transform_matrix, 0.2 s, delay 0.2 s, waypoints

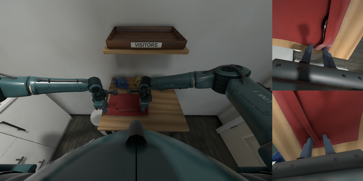R 430 -45 18, 0 0 -100, 100 -1 0, 30. L 412 193 27, -1 -1 -100, -100 0 1, 30. Base. Head 0 48. Camera 108 0 536, 67 0 -74, 0 -100 0
right matrix: 0.007 1.000 0.002 0.430 1.000 -0.007 0.003 -0.045 0.003 0.002 -1.000 0.018; gripper: 0.030
left matrix: 0.001 -1.000 -0.007 0.412 -1.000 -0.001 -0.012 0.193 0.012 0.007 -1.000 0.027; gripper: 0.030
base: 0.000 0.000 0.000
head: 0.001 0.838

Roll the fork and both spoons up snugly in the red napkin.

right matrix: 0.007 1.000 -0.003 0.457 1.000 -0.007 0.002 -0.045 0.002 -0.003 -1.000 0.017
left matrix: 0.002 -1.000 -0.015 0.442 -1.000 -0.002 -0.011 0.192 0.011 0.015 -1.000 0.024
base: 0.000 0.000 -0.001
head: 0.003 0.836
